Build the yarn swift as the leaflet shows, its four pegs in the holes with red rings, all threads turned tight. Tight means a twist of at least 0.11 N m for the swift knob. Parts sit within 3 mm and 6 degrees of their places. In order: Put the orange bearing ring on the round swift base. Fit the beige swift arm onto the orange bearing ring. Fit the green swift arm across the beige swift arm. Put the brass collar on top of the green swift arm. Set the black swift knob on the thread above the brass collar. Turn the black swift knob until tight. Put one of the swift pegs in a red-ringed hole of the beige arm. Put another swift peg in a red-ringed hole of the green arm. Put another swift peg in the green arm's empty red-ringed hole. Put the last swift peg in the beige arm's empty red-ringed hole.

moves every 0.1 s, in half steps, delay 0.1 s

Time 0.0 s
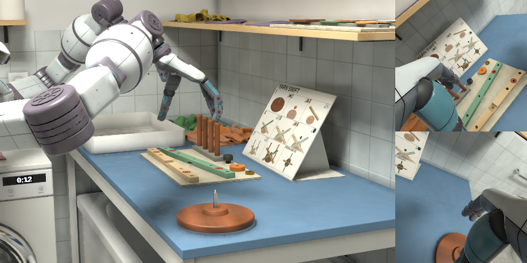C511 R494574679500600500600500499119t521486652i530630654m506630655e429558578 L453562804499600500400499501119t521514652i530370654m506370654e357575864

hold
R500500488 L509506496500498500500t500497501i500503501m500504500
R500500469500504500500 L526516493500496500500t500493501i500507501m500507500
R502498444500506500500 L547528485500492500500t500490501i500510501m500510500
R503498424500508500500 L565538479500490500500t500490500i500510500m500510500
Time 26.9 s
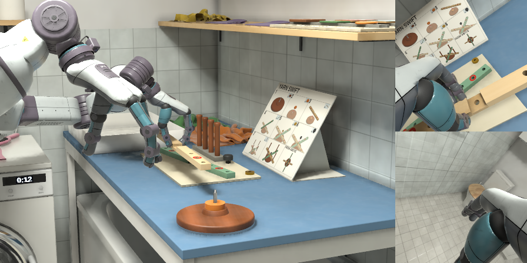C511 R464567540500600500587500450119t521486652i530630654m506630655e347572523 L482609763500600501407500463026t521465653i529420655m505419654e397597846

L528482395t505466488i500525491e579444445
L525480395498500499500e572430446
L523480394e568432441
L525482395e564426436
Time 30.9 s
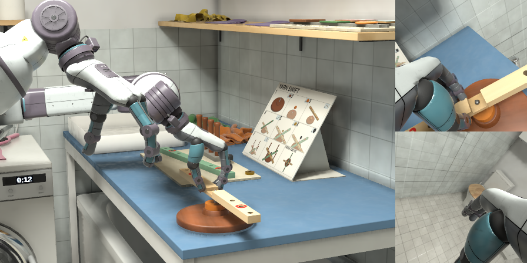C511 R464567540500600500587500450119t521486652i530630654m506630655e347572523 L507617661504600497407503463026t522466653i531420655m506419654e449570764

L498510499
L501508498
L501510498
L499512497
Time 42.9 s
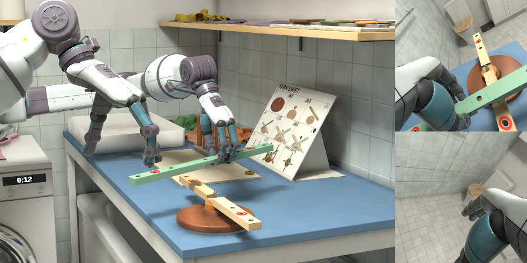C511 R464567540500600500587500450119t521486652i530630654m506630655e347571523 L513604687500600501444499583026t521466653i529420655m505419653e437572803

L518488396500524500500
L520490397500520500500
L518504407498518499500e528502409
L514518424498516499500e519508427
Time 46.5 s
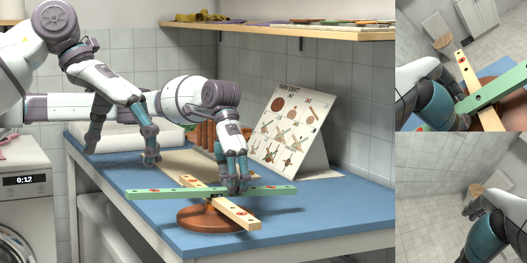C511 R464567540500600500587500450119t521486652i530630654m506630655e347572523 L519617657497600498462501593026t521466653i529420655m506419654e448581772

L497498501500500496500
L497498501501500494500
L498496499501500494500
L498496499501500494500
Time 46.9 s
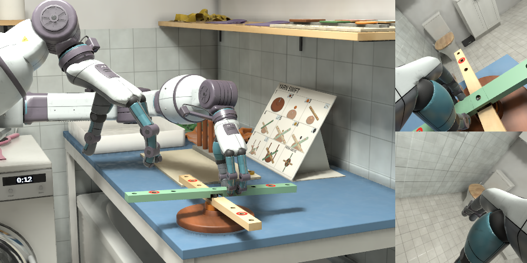C511 R464567540500600500587500450119t521486652i530630654m506630655e347572523 L519617657500600498463502593026t521466653i529420655m506419654e448581774

L498496499503500492500t505466487
L497498501503498492500
L497502501501498494500
L498506499500500496500
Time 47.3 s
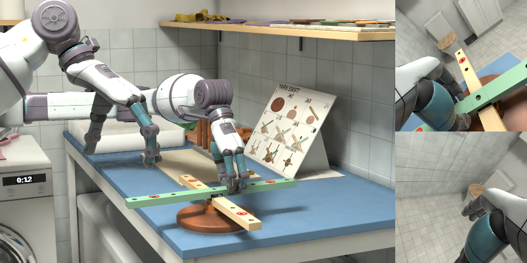C511 R464567540500600500587500450119t521486652i530630654m506630655e347572523 L519617657506600500462502592026t522465653i529420655m506419654e447580775

L498510499
L500514500
L500500500
hold
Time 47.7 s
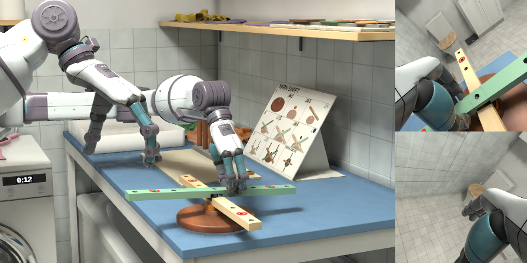C511 R464567540500600500587500450119t521486652i530630654m506630655e347572523 L519617657507600500462503592026t521465653i529420655m506419654e447581776

hold
hold
hold
hold
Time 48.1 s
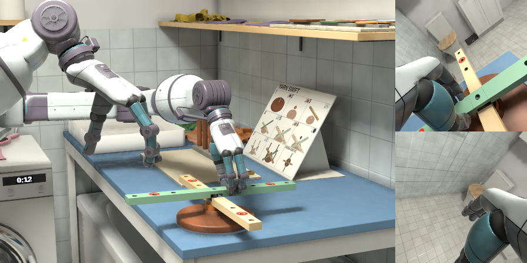C511 R464567540500600500587500450119t521486652i530630654m506630655e347572523 L519617657507600500462503592026t521465653i529420655m506419654e447580776

L503502499
L506502499
L504502500
L501502503
L495502504
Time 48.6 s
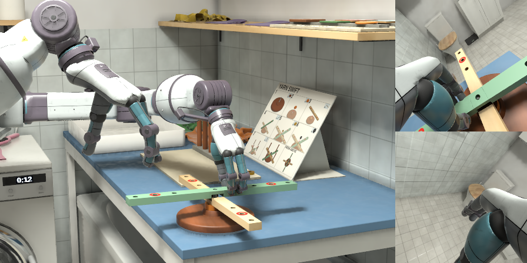C511 R464567540500600500587500450119t521486652i530630654m506630655e347572523 L519617657507600500462503593026t521465653i529420655m506419654e447581775

L493498503
L494498499
L493498496
L494498494
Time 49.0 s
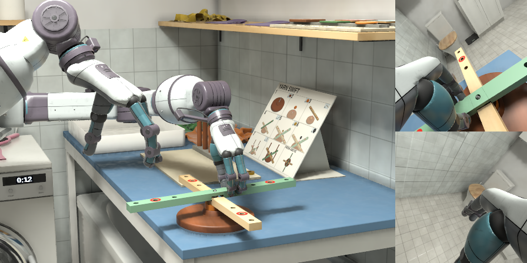C511 R464567540500600500587500450119t521486652i530630654m506630655e347572523 L519618657507600500462503592026t522465653i529419655m506419654e447581776

L495498492
L498498492
L500498493
L502500497
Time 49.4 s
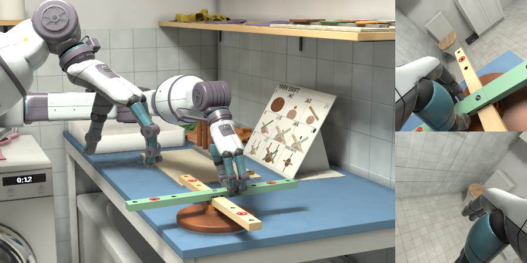C511 R464567540500600500587500450119t521486652i530630654m506630655e347572523 L519618657507600500462503592026t520465653i529420655m506419654e447581775

L502500501
L499498502t507466488
L497498501
L496500500
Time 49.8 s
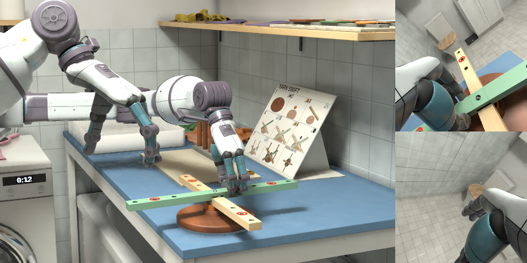C511 R464567540500600500587500450119t521486652i530630654m506630655e347572523 L519618657507600500462503593026t521465653i529420655m506419654e447581775

hold
L497498498500500500500
hold
hold
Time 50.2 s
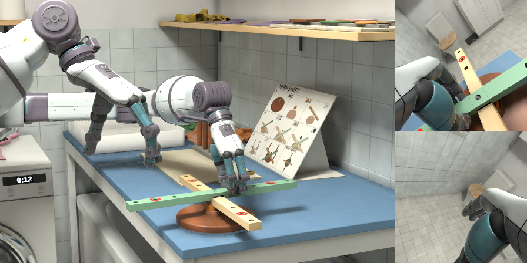C511 R464567540500600500587500450119t521486652i530630654m506630655e347572523 L519618657507600500462503592026t522465653i529420655m506419654e447581776

L497498498501500498500
L497498498500502496500
L497498498500502496500
L498502499500502496500
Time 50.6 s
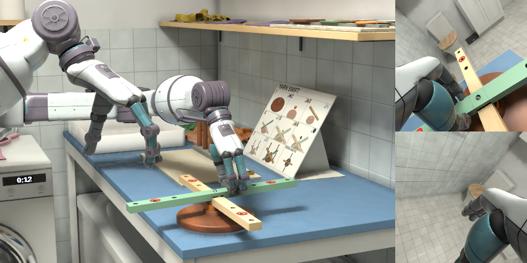C511 R464567540500600500587500450119t521486652i530630654m506630655e347572523 L519618657509600500462503593026t522466653i529420655m506419654e447581776

L498506499
L498510499
L498512499500500500500
L498514499
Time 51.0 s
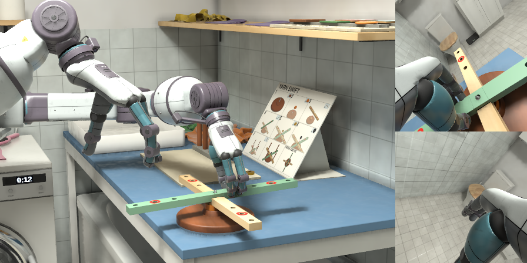C511 R464567540500600500587500450119t521486652i530630654m506630655e347572523 L519619657511599500463504593026t522466653i529420655m506419654e447582776

L498512499
L498512499
hold
hold
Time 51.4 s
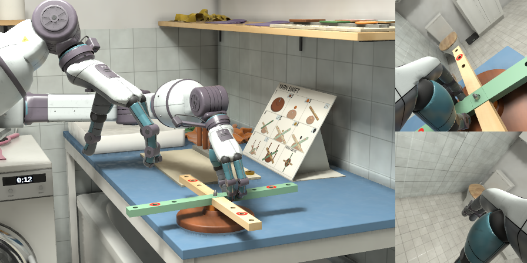C511 R464567540500600500587500450119t521486652i530630654m506630655e347572523 L519621657511599500463504593026t521466653i529420655m506419654e447583776

hold
L500498500
hold
hold
hold
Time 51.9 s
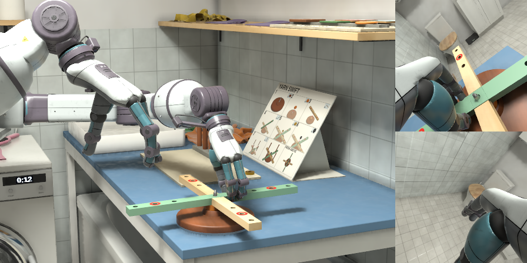C511 R464567540500600500587500450119t521486652i530630654m506630655e347572523 L519621657511599500463504593026t522466653i529420655m506419654e447583776

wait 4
Lt505468489i500524491m500508497
Lt502484496i500512497m500504499
Lt500501500i499500500m501500500
Li500499500m500499500
hold
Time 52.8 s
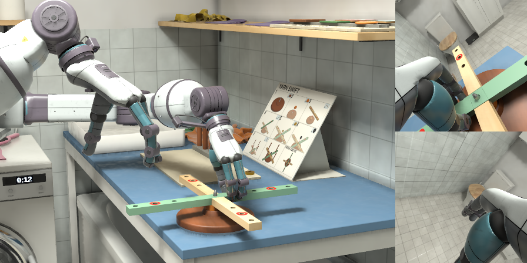C511 R464567540500600500587500450119t521486652i530630654m506630655e347572523 L519621657511599500463504593028t521467653i529419655m506418654e447583776

Lt500499500i500499500m500499500
Lt500501500i500499500m500498500
Lt500504500i500495500m500495500
Lt500507499i500492499m500493500
Lt500505500i501494499m500495500
Lt500502500m500498500
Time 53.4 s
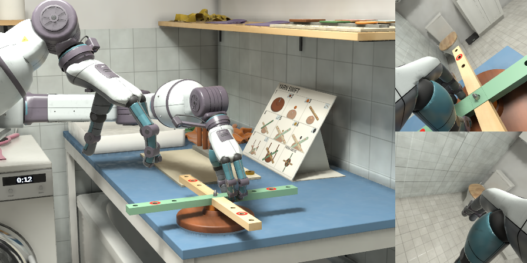C511 R464567540500600500587500450119t521486652i530630654m506630655e347572523 L519621657511599500463504593039t521472653i529413655m506412654e447583776

hold
Lt500499500
L500494500i500501500
L500484500500500504500
L500470500499500509500
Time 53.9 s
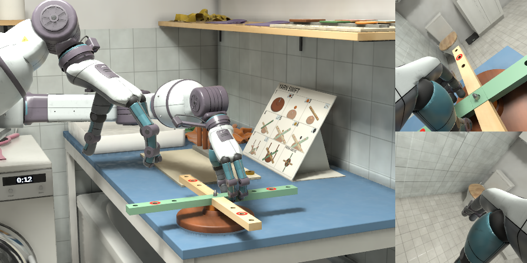C511 R464567540500600500587500450119t521486652i530630654m506630655e347572523 L519621657511599500463504593043t521474653i530410654m506410654e447583776

L501458498500500512500
L503454499500500512500
L503458499501500510500
L502472501500500507500
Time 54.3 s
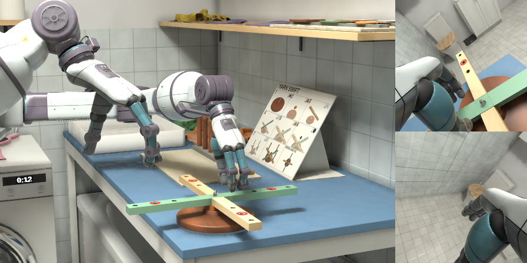C511 R464567540500600500587500450119t521486652i530630654m506630655e347572523 L519613656504600500463502593043t521474653i530411654m506410654e448580773

hold
hold
L500500500
Lt500501501i499497501m500502500
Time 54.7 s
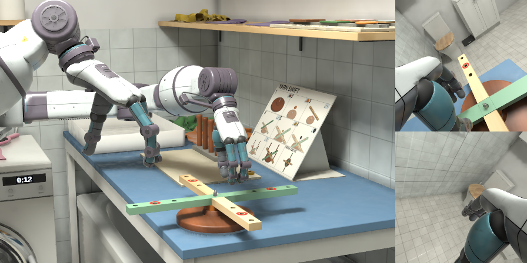C511 R464567540500600500587500450119t521486652i530630654m506630655e347572523 L519609657501600500463500593043t521474653i530411654m506410654e448578772

Lt500511502i498486503m500513493
Lt500525502i495477502m501529472
Lt500532499i493468498m502532450
Lt501527497i494476496m503519455
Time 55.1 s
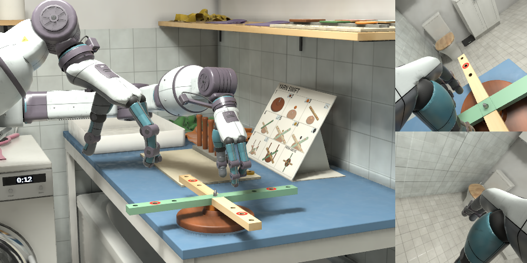C511 R464567540500600500587500450119t521486652i530630654m506630655e347572523 L519609657501600500463500593059t521492656i526391657m506435633e448578772

Lt501516497i497486496
Lt500507498m500502491
Lm500499494
hold
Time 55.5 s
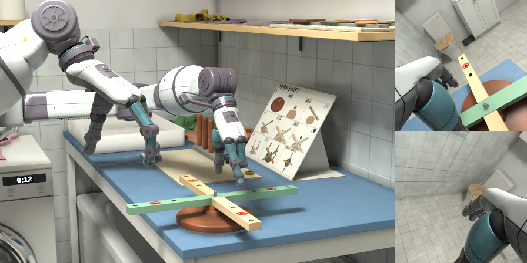C511 R464567540500600500587500450119t521486652i530630654m506630655e347572523 L519609657501600500463500593082t522513652i522374654m508447597e448578772

hold
hold
hold
L501482503t500493502i499502501
L503466511t500490502i499506501e500474504
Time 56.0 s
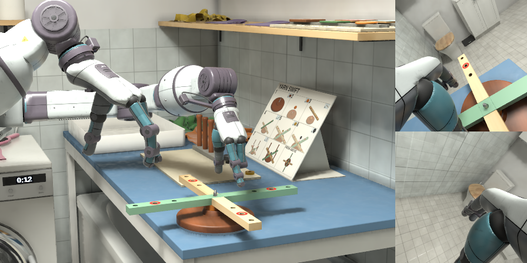C511 R464567540500600500587500450119t521486652i530630654m506630655e347572523 L519609657501600500463500593083t521513652i522374654m508445593e448578772

L506462539500498500500t500488501i500509501
L512474571500496500500t500489500i500510500
L520494597500494500500t500491499i500510499
L522508608499494502500t500491500i500509500e481508568
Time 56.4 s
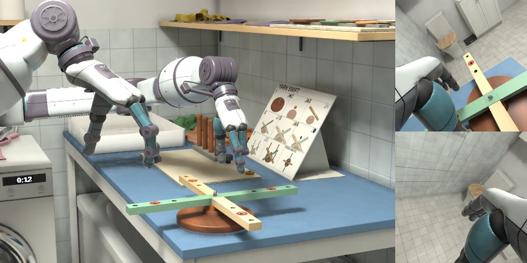C511 R463567540500600500587500450119t521486652i530630654m506630655e347572523 L521602667501600500461500592062t522498654i521386655m508445593e447574777

L521514610501492503500t500491499i500509497e474510571
L519512609502492501500t500491495i500510492e474508568
L520512607500492500500t501490488i502510487e473510566
L521516610502490501500t502490483i503509484e474510561
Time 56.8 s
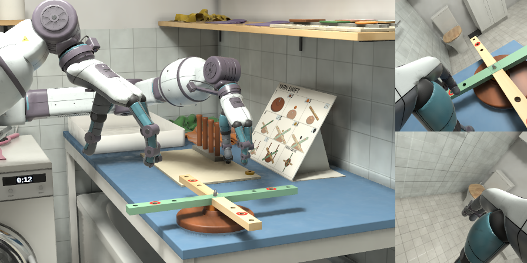C511 R464567540500600500587500450119t521486652i530630654m506630655e347572523 L526605690501600500456500590042t522486650i522401649m508445593e442577792

L521514610502490501500i503508489e470508559
L519514609499490502500t501495492i501503495e468510558
L519514609499488502500t500498498i499499500e468512555
L521514610502488501500t500495498i500502499m500500499e473506547
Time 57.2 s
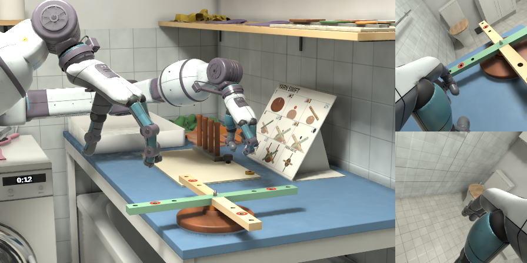C511 R464567540500600500587500450119t521486652i530630654m506630655e347572523 L530608713500600500450500586028t524476634i525409635m508445593e436579805

L522512608502490501500t500501500i500502500m501500500e474504542
L520512607500490500500t500498499m500501500e471506543
L519514609500490500500t501497499i501504499m500500499e473508540
L521514610500492500500t501492497i501509497m500500496e477506533
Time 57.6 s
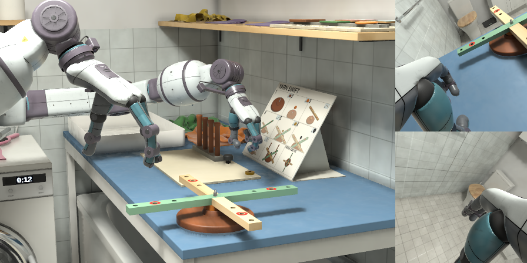C511 R464567540500600500587500450119t521486652i530630654m506630655e347572523 L535611736500600500443500582025t524474634i525411635m509446593e430581815

L521516610502492501500t500499500i500499500m500500501e478506528
L520514607502492501500t500502501m500500502e476504527
L518518596500494500500e482508522
L515524582500494500500e487508518
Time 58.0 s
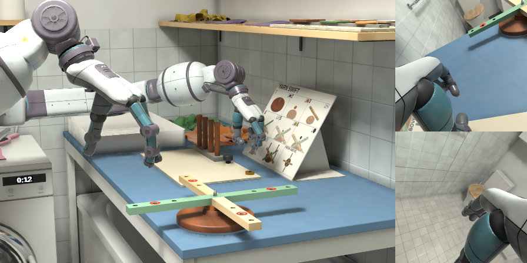C511 R464567540500600500587500450119t521486652i530630654m506630655e347572523 L539614756499600500439500579022t524471633i525412635m509446593e425582822

L512530552
L506534528
L502522508
hold
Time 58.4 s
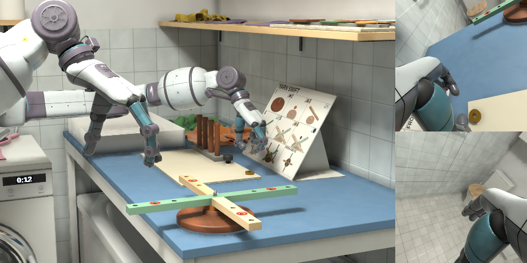C511 R464567540500600500587500450119t521486652i530630654m506630655e347572523 L541620769499600499437500578024t524473633i525411635m509446593e423585824

hold
hold
L504518498501500498500
L507540497
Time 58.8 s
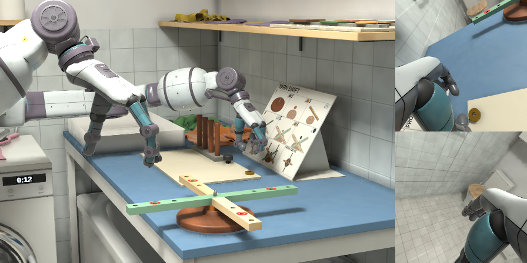C511 R464567540500600500587500450119t521486652i530630654m506630655e347572523 L541621769500600500437500578024t524473633i525411635m509446593e423585824

L507560497
L504568500
L502560501e497522501
L500546500e496512502
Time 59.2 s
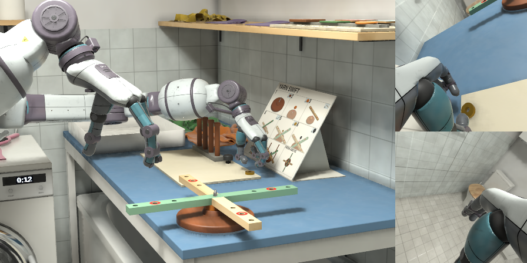C511 R464567540500600500587500450119t521486652i530630654m506630655e347572523 L542633769500600500437500578024t524473633i525411635m509446593e422590824

L498522499
L498510499
hold
hold
hold
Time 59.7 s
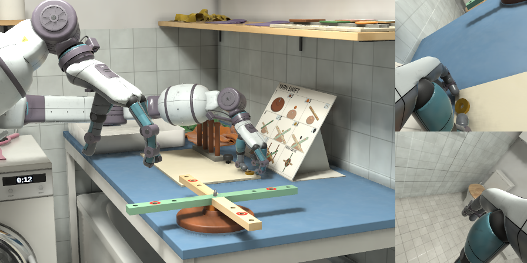C511 R464567540500600500587500450119t521486652i530630654m506630655e347572523 L542638769500600500437500578024t524473633i525411635m509446593e422592824

L500504500500498500500
L499506502
L499508502
L502506501
L500508500
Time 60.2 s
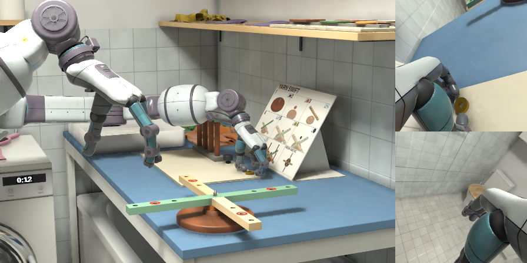C511 R464567540500600500587500450119t521486652i530630654m506630655e347572523 L542638769500600500436500577024t524473633i525411635m509446593e422592824

L500500500
hold
Li500500501
hold
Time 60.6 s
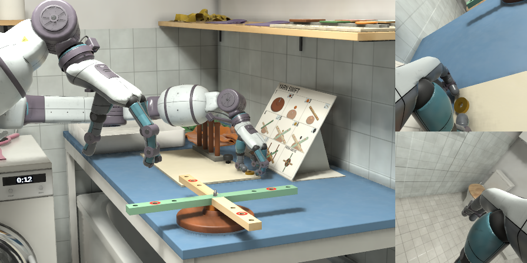C511 R464567540500600500587500450119t521486652i530630654m506630655e347572523 L542638769500600500436500577024t524473633i525411635m509446593e422593824

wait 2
Lt500496500i500503500
Lt500495500i501505500
Li501505500
Li501505500
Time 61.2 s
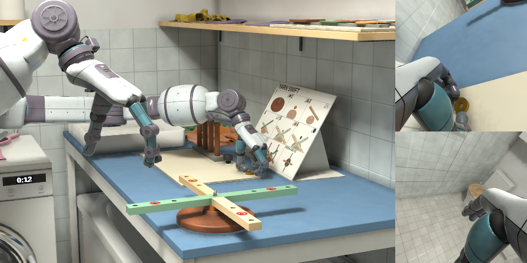C511 R464567540500600500587500450119t521486652i530630654m506630655e347572523 L542638769500600500436500577018t524469633i526415635m509446593e422593824

Li500505500
Lt499498500i500505500
Lt499497500i500505500
Lt500501500i500500501
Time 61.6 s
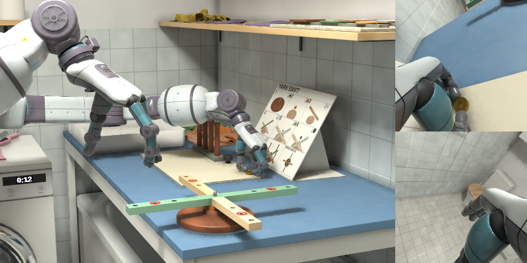C511 R464567540500600500587500450119t521486652i530630654m506630655e347572523 L542638769500600500436500577014t524467634i526420635m509446593e422593824

L500502500t501496498i501504498m500500498
L500504500t502491496i502509496m500501496
Lt501487495i502512494
L500504500m500500496
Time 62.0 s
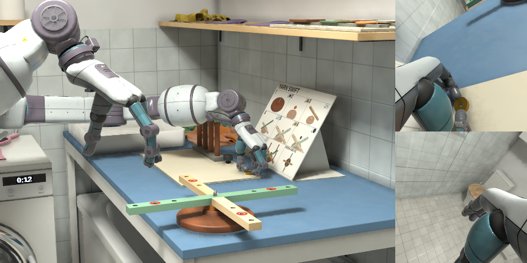C511 R464567540500600500587500450119t521486652i530630654m506630655e347572523 L542639769500600500436500577011t524465632i527422634m509446590e422593824

Lt501487496i502513495m500500496
Lm500500496
Lm500500496
Lm500500496
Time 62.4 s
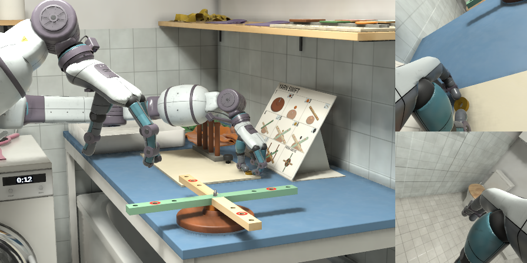C511 R463567540500600500587499450119t521486652i530630654m506630655e347572523 L542638769500600500436500577010t524465633i526422635m509446585e422593824

hold
Lm500500497
hold
Lm500499498
hold
L500492500m500498498
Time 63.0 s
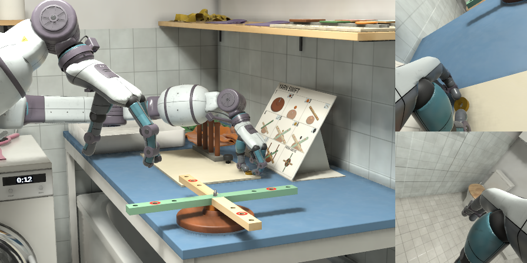C511 R463567540500600500587500450119t521486652i530630654m506630655e347572523 L542638769500600500436500577011t524465633i526422635m509445580e422593824

L500478500
L497460486
L490446463500498500500
L484446436500496500500
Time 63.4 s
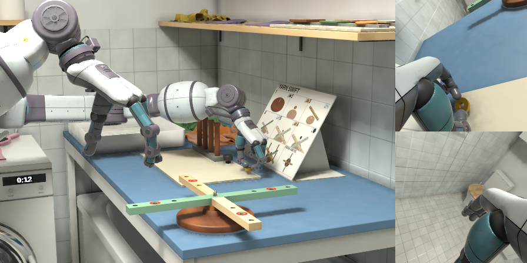C511 R464567540500600500587500450119t521486652i530630654m506630655e347572523 L542633767500600500436500577011t524465634i526423635m509444578e422591824

L479458414500494500500e509476494
L474472399500492500500e510480492
L473480396500492500500e514488485
L474482394500492500500e518490478
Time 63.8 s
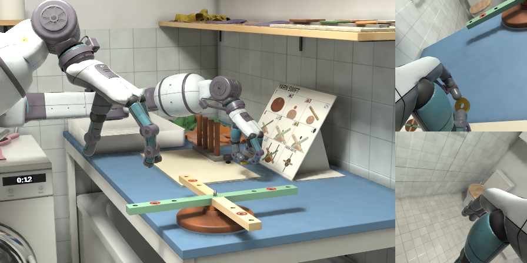C511 R464567540500600500587500450119t521486652i530630654m506630655e347572523 L537625748500600501432500574011t524465634i526423635m509444578e423587823

L474482394500492500500e520486475
L471480395498492499500t502486494e520486475
L471478395498490499500e524484470
L471482395500488500500e529484461
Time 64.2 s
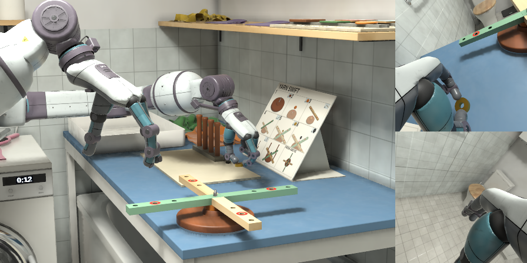C511 R464567540500600500587500450119t521486652i530630654m506630655e347572523 L531621726500600501428500569011t524465634i526423635m509444578e427584818

L474482394500488500500e528486459
L474480394498490499500e531482454
L473480396498490499500e531482451
L473480396500490500500e533482443
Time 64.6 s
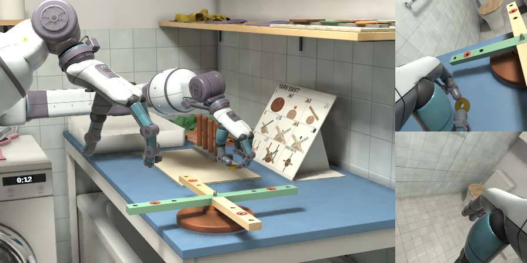C511 R464567540500600500587500450119t521486652i530630654m506630655e347572523 L525617704500600501422500563011t524465634i526423635m509444578e433580809

L473480396500490500500e531482439
L471482395500490500500e531482435
L471480395498490499500e531480432
L471484395500492500500e529482431
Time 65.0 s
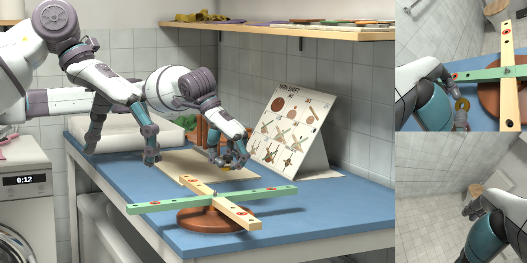C511 R464567540500600500587500450119t521486652i530630654m506630655e347571523 L519613682500600501418500557011t524465634i526423635m509444578e440576797

L474480394500494500500e528478421
L474490401500494500500e524484423
L477500412499494497500e520494434
L483520437e515506450
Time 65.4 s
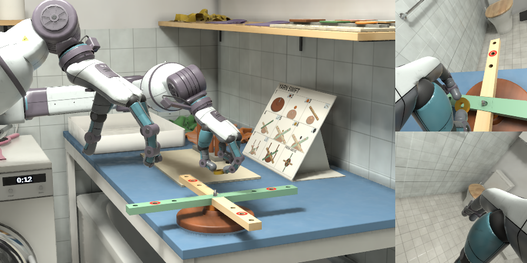C511 R464567540500600500587500450119t521486652i530630654m506630655e347571523 L513610660500600501415499552011t524465634i526423635m509444578e446572781

L492530467500498500500e507512474
L499526490e501512494
L500516500e500508504
hold
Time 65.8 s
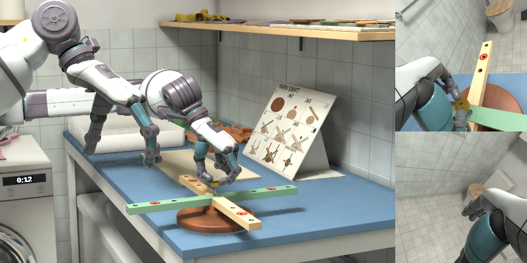C511 R464567540500600500587500450119t521486652i530630654m506630655e347572523 L512615654500600501414499551011t524465634i526423635m509444578e448574774

hold
hold
hold
hold
L499506502
